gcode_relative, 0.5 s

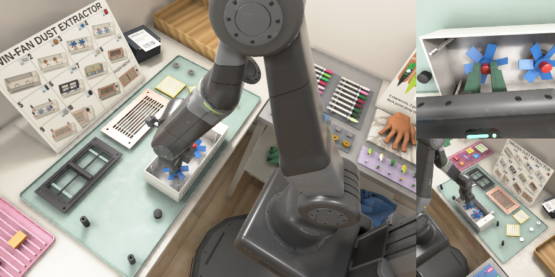R 419 32 53, 0 0 -100, 3 -100 0, 15. Base. Camera 205 380 790, 21 -54 -82, -85 -51 12

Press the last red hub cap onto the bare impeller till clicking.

G91 G1 X0.5 Y0.6 Z5.1 A0.0 B0.0 C0.0 S0.1
